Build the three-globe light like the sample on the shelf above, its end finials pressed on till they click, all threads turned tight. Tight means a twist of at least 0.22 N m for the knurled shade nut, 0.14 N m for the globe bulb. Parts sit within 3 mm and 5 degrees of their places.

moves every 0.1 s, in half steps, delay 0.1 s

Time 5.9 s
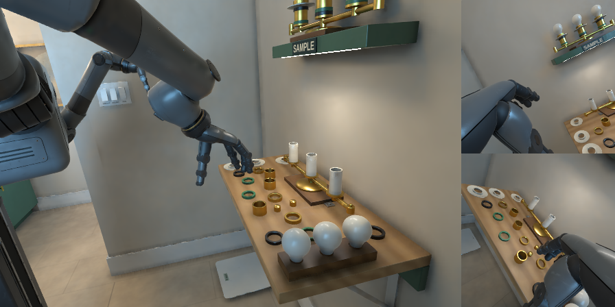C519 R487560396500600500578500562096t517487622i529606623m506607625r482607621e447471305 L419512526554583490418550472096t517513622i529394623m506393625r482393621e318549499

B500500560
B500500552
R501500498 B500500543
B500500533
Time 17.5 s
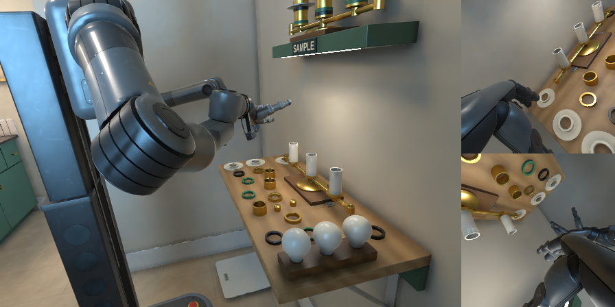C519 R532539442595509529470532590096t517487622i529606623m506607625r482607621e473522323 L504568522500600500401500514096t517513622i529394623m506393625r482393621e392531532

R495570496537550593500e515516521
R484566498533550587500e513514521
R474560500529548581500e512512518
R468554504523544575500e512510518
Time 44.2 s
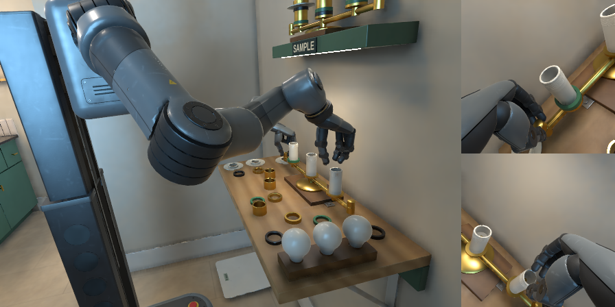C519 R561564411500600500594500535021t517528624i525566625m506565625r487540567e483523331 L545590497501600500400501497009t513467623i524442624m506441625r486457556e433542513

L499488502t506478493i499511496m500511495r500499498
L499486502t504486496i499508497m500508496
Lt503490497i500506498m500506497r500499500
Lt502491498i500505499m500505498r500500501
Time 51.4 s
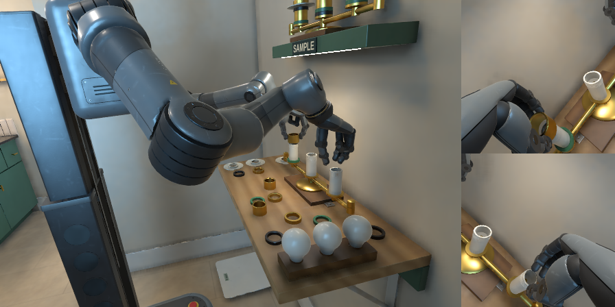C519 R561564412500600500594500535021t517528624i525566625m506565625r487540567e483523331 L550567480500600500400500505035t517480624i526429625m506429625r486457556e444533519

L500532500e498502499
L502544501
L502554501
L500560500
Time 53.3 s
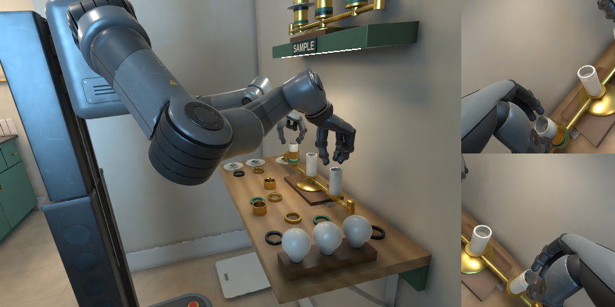C519 R561564412500600500594500535021t517528624i525566625m506565625r487540567e483523331 L546569480501600500400501505039t517482624i526427625m506428625r486457556e442534519

L424472484t500509500i501489500m500490500r500501505e457506521
L433490485t500506500r500501505
L449500487i500496500r500501505
L473502493i500499499r500501505
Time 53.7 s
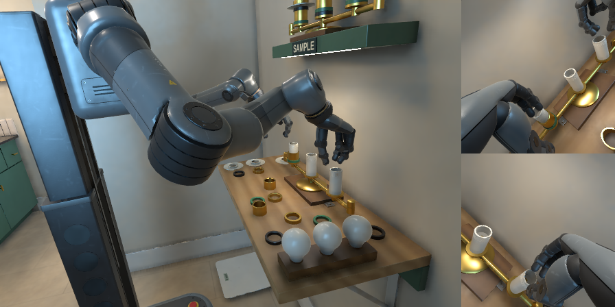C519 R561564412500600500594500535021t517528624i525566625m506565625r487540567e483523331 L530563476501600500400501505056t517490624i527417625m506418625r487459562e431536524

Lr500501505
hold
hold
hold
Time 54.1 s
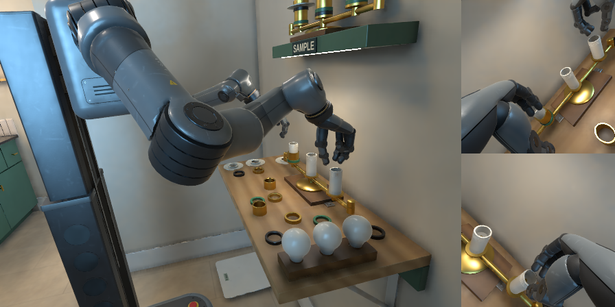C519 R561564412500600500594500535021t517528624i525566625m506565625r487540567e483523331 L530563476501600500400501505057t516490624i527417625m506417625r487460566e431536524

Lt500502500i500497501m500504498
Lt500509500i501490501m500521488
Lt500517499i501483500m500534471
Lt501520498i502482498m500532457
Lt500515498m500518463
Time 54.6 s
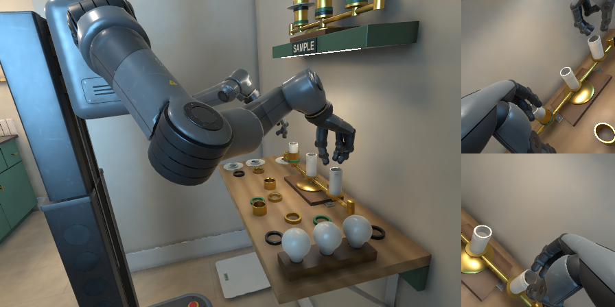C519 R561564412500600500594500535021t517528624i525566625m506565625r487540567e483523331 L530563476501600500400501505061t516501624i528403625m506445605r487460567e431536524

hold
Lm500501492
hold
L499500497t500498501i499508502
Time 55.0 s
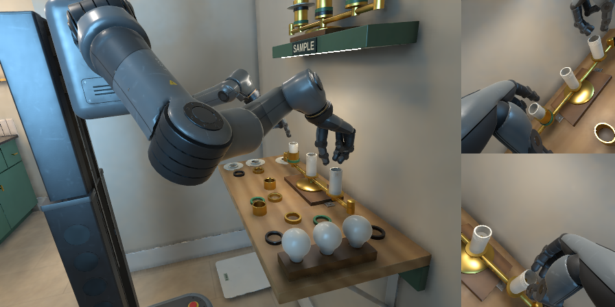C519 R561564412500600500594500535021t517528624i525566625m506565625r487540567e483523331 L530563476501600500400501505071t517513622i529395624m506456576r487460567e431536524

L496494483497504503500t500492502i498513502
L494488463492508503500t500488501i498514500
L491496438490510504500t500487501i499504500
L488512419490510504500i500503499
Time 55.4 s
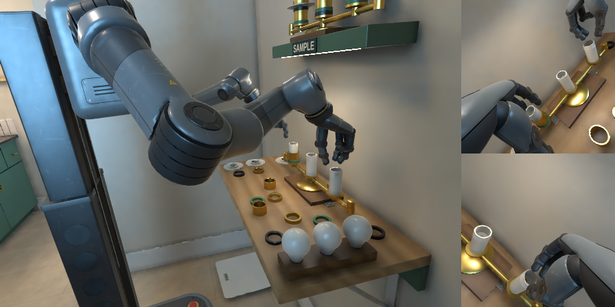C519 R561564412500600500594500535021t517528624i525566625m506565625r487540567e483523331 L529562472499600497400499508059t516507623i528407625m506456575r487460567e432536523

L487522408490508502500
L485528405490508502500t500502499i500502500
L485532405488510504500t500499500i499506500m500500499r500500499
L487534406488510504500t500499499i500501500m500501500r500501500
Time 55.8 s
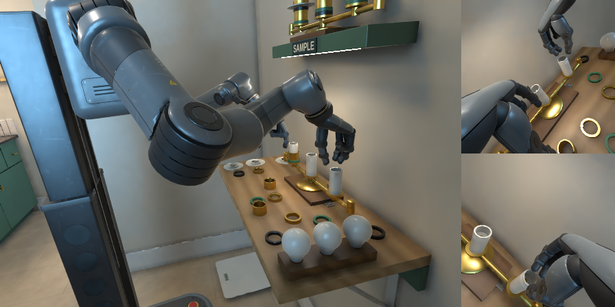C519 R561564412500600500594500535021t517528624i525566625m506565625r487540567e483523331 L525567450495599489401497516049t517499624i528410625m506456575r487460567e436541512

L487536406490508504500t500497500i500503500m500500499r500500499
L487538408490508502500t500494500i500505500m500500497r500500498
L487540408488510502500t500500499i500498500m500500501r500500501
L487540408490510504500r500500501e515504463
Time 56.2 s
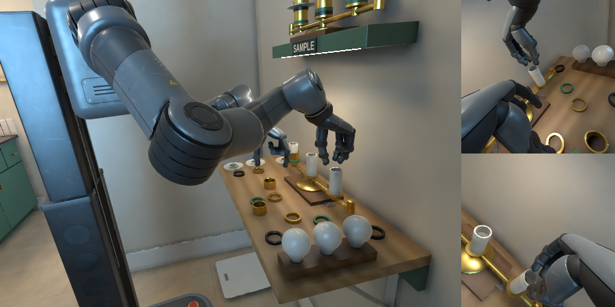C519 R561564412500600500594500535021t517528624i525566625m506565625r487540567e483523331 L522576428492598481403496523042t517494624i527415625m506456573r487460565e438545502

L488540410490508504500t500503499m500500502e530492476
L489542413490508502500e525494471
L489546413488510502500e516502457
L489546413488510502500
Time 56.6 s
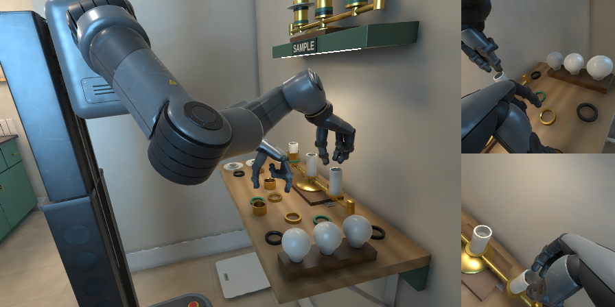C519 R561564412500600500594500535021t517528624i525566625m506565625r487540567e483523331 L519585408487596475405495530047t517497623i527411625m506456575r487460567e443544494

L488544419488508502500
L490542431490508504500
L493538449490508504500
L497530466490508502500
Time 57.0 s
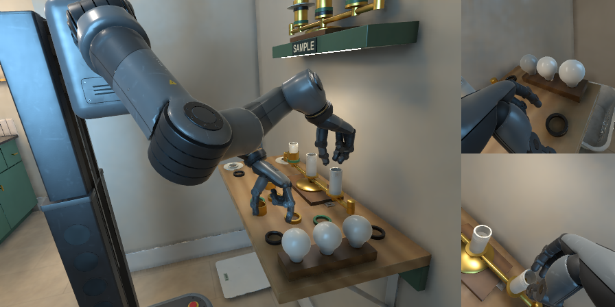C519 R561564411500600500594500535021t517528624i525566625m506565625r487540567e483523331 L517595390482593468407495537047t517497623i527411625m506456575r487460567e445544483

L500518485493504501500
hold
hold
hold
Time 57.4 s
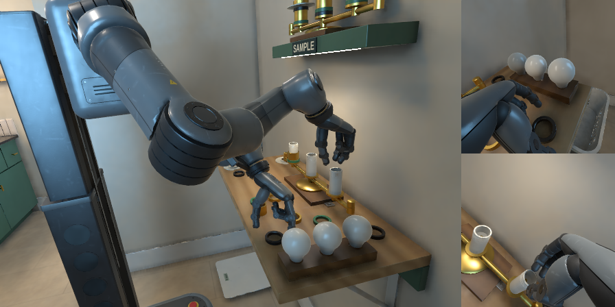C519 R561564412500600500594500535021t517528624i525566625m506565625r487540567e483523331 L516598387480592465408496540047t517497623i527411625m506456575r487460567e445544482

L503518499t500499498i500502496
L505536498t500495493i500505493e514492497
L503538497e522488505
L502530501t500496493i500504493e521488507
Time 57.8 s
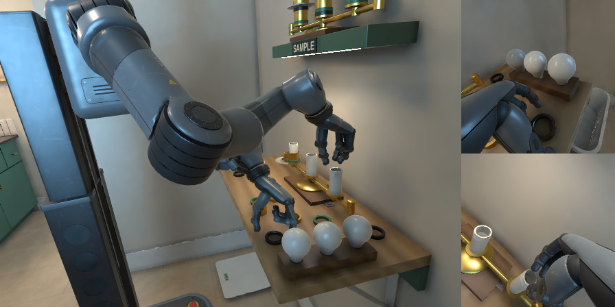C519 R561564412500600500594500535021t517528624i525566625m506565625r487540567e483523331 L517603386480592465408496540041t517493619i527415620m506456575r487460567e447543482

L501522503t500495493i500504493e516492504
L501524503t499494493i500504493e510496502
L504522502t499493494i500505494e503498499
L504516502t498494497i500505497e499500497
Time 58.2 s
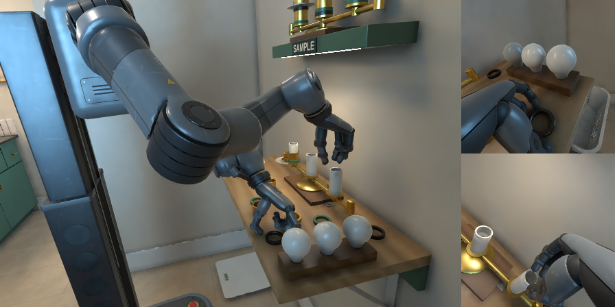C519 R561564412500600500594500535021t517528624i525566625m506565625r487540567e483523331 L517606386480591465408496540033t519488610i527420611m506456575r487460567e450541482

Lt498494499i500505499e496502498
L500510504t498495500i500505500
Lt498499500i500501500
Lt498497500i500502499m500500499r500500499
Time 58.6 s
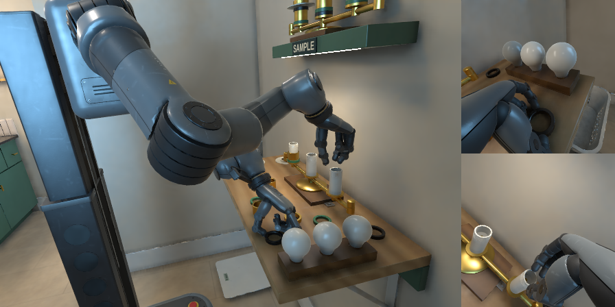C519 R561564412500600500594500535021t517528624i525566625m506565625r487540567e483523331 L517606386480591464408496540027t519484607i527425609m506456575r487460567e450541482

L500502504t498496500i500503499m500500497r500500497
L500490504i500504499
L501474507500496500500t499496500m500500497r500500497
L504460512500490500500m500500497r500500497
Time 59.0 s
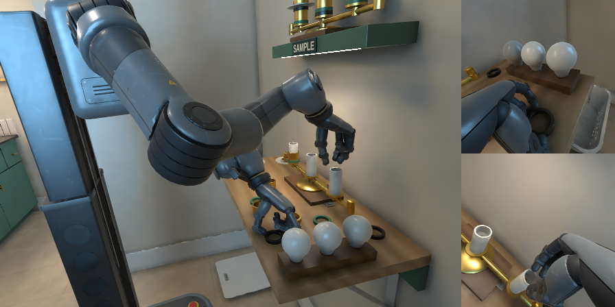C519 R561564411500600500594500535021t517528624i525566625m506565625r487540567e483523331 L517606387480592465408496540026t517483608i527425609m506456572r487460564e450541483

L507448531500488500500
L514440549498488499500t501496499i500504499m500500497r500500497
L522442568500488500500
L526446582500488500500m500500497r500499498
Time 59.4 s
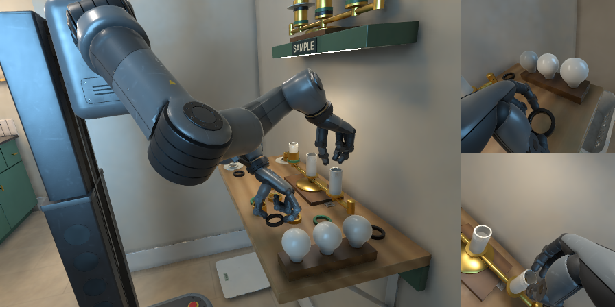C519 R561564411500600500594500535021t517528624i525566625m506565625r487540567e483523331 L519595393484591463405496532025t517482608i526426608m506456569r487460561e448542490

L529452590500488500500
L529458590499488502500e487492551
L531462593500488500500m500499498r500499499
L530466595500488500500
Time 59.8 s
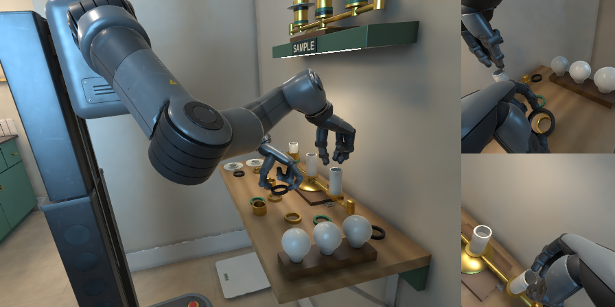C519 R561564412500600500594500535021t517528624i525566625m506565625r487540567e483523331 L527583415488591461402496521025t517482608i526426608m506456566r487459559e445540505

L530470595500488500500
L532472596500488500500
L532476596501488503500
L532476596502488501500t502496499
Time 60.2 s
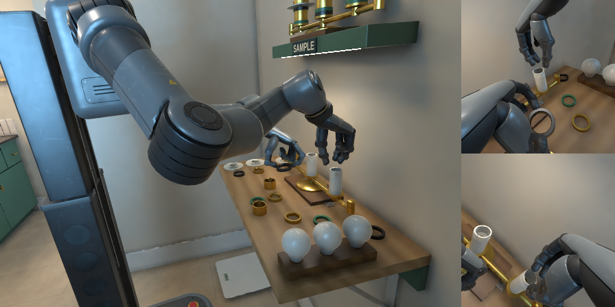C519 R561564412500600500594500535021t517528624i525566625m506565625r487540567e483523331 L534577437492591460401496512025t517482608i526426608m506455565r487458558e443536516

L532478596500488500500
L533480598500488500500
L534484601500488500500
L533486598500488500500
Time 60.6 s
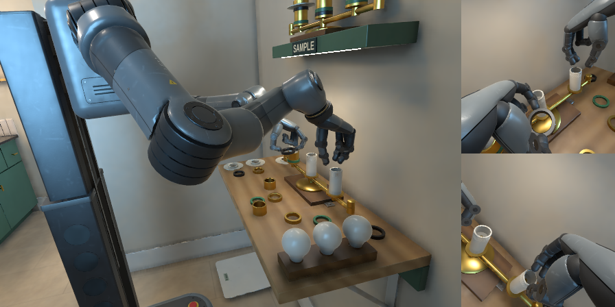C519 R561564412500600500594500535021t517528624i525566625m506565625r487540567e483523331 L540572456495592460400496504026t519482608i526426608m506455565r487458558e441532523

L529490590500488500500e496474531
L525494580500488500500
L520502562500486500500
L513508542502488501500
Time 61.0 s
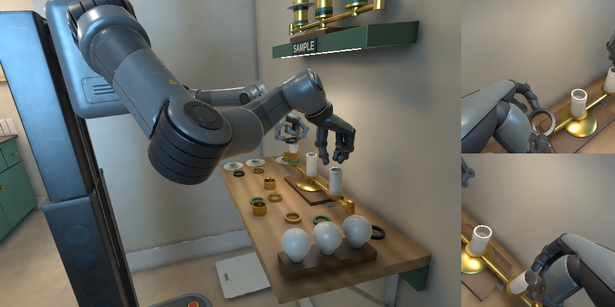C519 R561564412500600500594500535021t517528624i525566625m506565625r487540567e483523331 L547570476498591459400496495026t519482608i526426608m506455565r487458558e440527529

L506506522
L502502505501498498500
hold
hold
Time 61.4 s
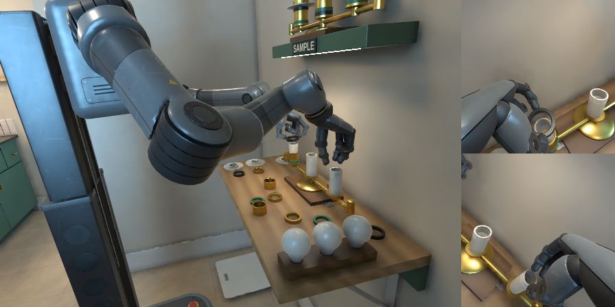C519 R561564412500600500594500535021t517528624i525566625m506565625r487540567e483523331 L549571482501592460401496489026t519482608i526426608m506455565r487458558e440527530

L501510498
L503520499
L503524499
L502524501
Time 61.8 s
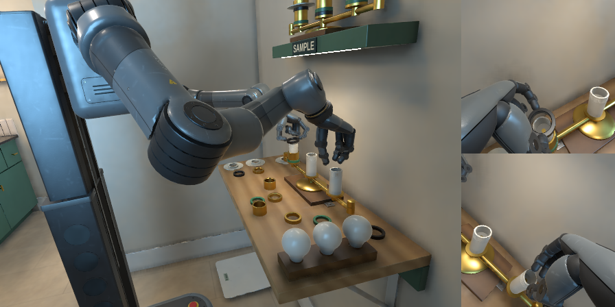C519 R561564412500600500594500535021t517528624i525566625m506565625r487540567e483523331 L550574481501592460401496489026t519482608i526426608m506455565r487458558e440528528

L499532502
L500540500
L501536498
L501522498
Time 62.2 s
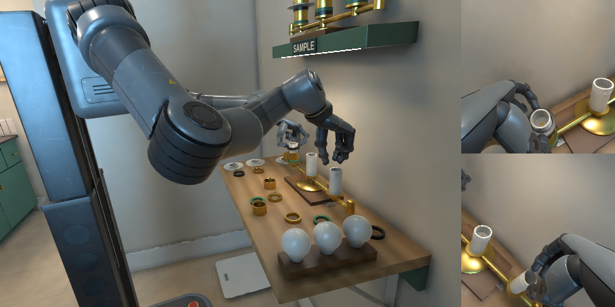C519 R561564412500600500594500535021t517528624i525566625m506565625r487540567e483523331 L550582482501592460401496489026t519482608i526426608m506455565r487458558e439530526

hold
hold
hold
L500498500t500498500i499502500
L500490500t500500501i500501500
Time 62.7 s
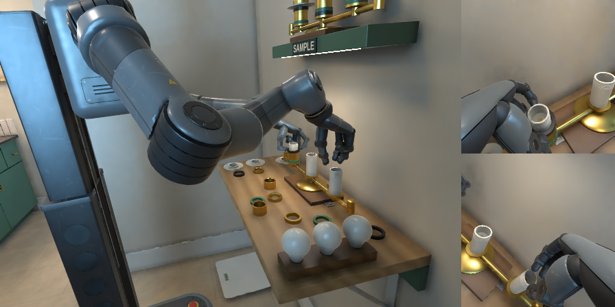C519 R561564412500600500594500535021t517528624i525566625m506565625r487540567e483523331 L549583482501592460401496489026t519482607i527426608m506455565r487458558e439530526

L501472498t500501500i500499500
L496450498t500502500i500498500
L481430499504506500500t500503500i500497500m500500501
L467426506511510500500t499508507i500492508m500501505r500501504
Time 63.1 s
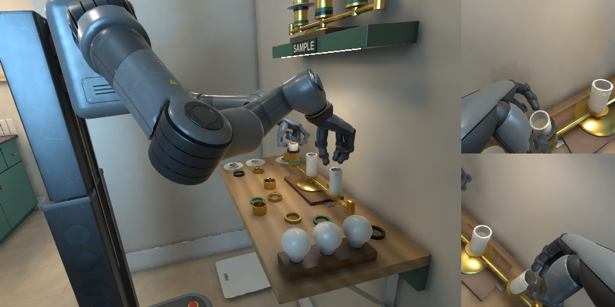C519 R561564412500600500594500535021t517528624i525566625m506565625r487540567e483523331 L549577481501592460401496489027t519483608i527425609m506455565r487458558e439529528

L465458537516514498500t499511513i501487515m500500506r500501505
L472498568517518496500t499510513m500500506r500501506
L489536582517520496500m500500505r500501505
L507560583519520497500
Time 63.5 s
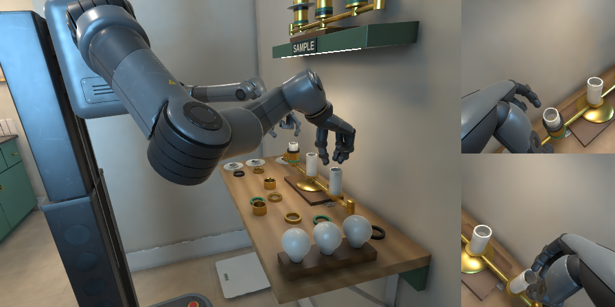C519 R561564411500600500594500535021t517528624i525566625m506565625r487540567e483523331 L543568489499595470400499499044t517494620i527411622m506456571r487459563e434523536

L518570577519520497500t500501501i500500501m500500503
L523572570519520497500
L520572560521518496500m500500501
L517566553521518496500
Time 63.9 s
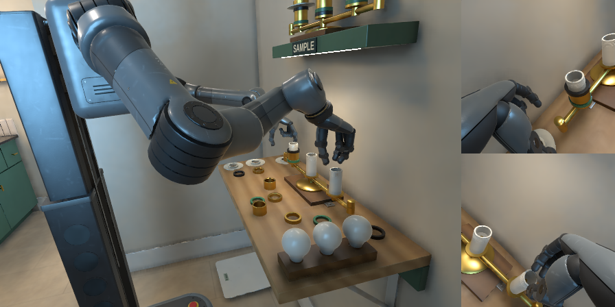C519 R561564412500600500594500535021t517528624i525566625m506565625r487540567e483523331 L546585509498599486401500517047t517497623i527410624m506456575r487460566e438521536

L513556536519520495500
L510542524518518494500
L504524510512510498500
hold
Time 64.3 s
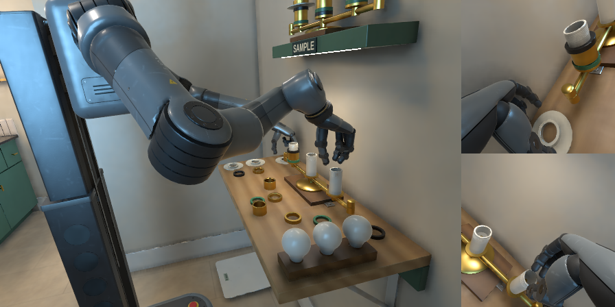C519 R561564412500600500594500535021t517528624i525566625m506565625r487540567e483523331 L549597516500600499405500530047t517497623i527410624m506456575r487460566e442521533

hold
hold
L497516501t500496495i500505493
L498532499t500495493e505506493
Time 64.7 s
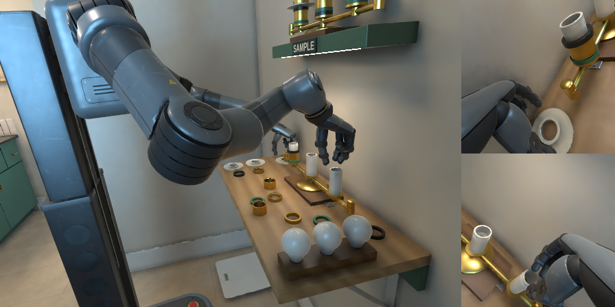C519 R561564412500600500594500535021t517528624i525566625m506565625r487540567e483523331 L549597516500600500405500530047t517497623i527410624m506456575r487460566e442521533

L499534497i500504493e506506492
L500524500501500498500t500496493i500504493
L500518500t500495493i500505493
L499514502t500495493i500505493
